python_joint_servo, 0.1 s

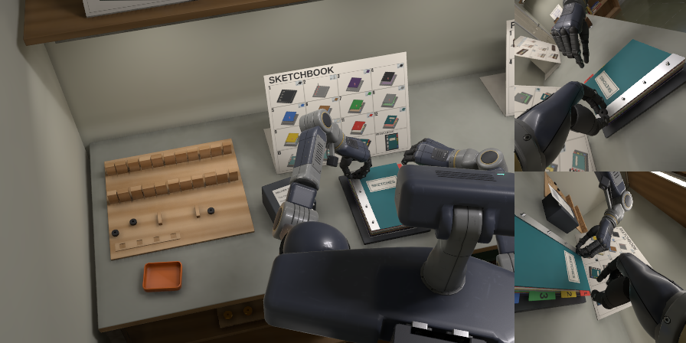R joints 2 48 -19 42 78 -61 -98, 659 27 97, 38 41 -83, 4 89 45, 9, tips 15 30 124, 15 64 126, 6 44 74, -10 40 66, -21 39 60. L joints 17 55 -24 41 55 -82 -75, 626 178 60, 0 -1 -100, -32 95 -1, 11, tips 19 -35 123, 24 -62 125, 6 -60 124, -10 -41 58, -21 -40 53. Torso joints 602. Base. Camera -494 141 1422, 61 18 -77, 23 -97 -4
right.servo_j([0.031, 0.846, -0.331, 0.737, 1.366, -1.058, -1.715])
right.gripper.move(0.009)
right.move_thumb(0.015, 0.030, 0.124)
right.move_index(0.015, 0.064, 0.126)
right.move_middle(0.006, 0.044, 0.074)
right.move_ring(-0.010, 0.040, 0.066)
right.move_little(-0.021, 0.039, 0.060)
left.servo_j([0.302, 0.955, -0.415, 0.715, 0.961, -1.436, -1.303])
left.gripper.move(0.011)
left.move_thumb(0.019, -0.035, 0.123)
left.move_index(0.024, -0.062, 0.125)
left.move_middle(0.006, -0.060, 0.124)
left.move_ring(-0.010, -0.041, 0.058)
left.move_little(-0.021, -0.040, 0.053)
torso.move(0.602)
base.move(0.000, 0.000, 0.000)

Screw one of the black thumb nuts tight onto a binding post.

right.servo_j([0.031, 0.845, -0.331, 0.738, 1.366, -1.058, -1.714])
right.move_index(0.016, 0.064, 0.126)
left.servo_j([0.312, 0.926, -0.415, 0.772, 0.941, -1.422, -1.250])
left.gripper.move(0.000)
left.move_thumb(0.019, -0.038, 0.122)
left.move_index(0.023, -0.061, 0.125)
left.move_middle(0.006, -0.058, 0.123)
left.move_ring(-0.010, -0.041, 0.060)
left.move_little(-0.021, -0.040, 0.054)
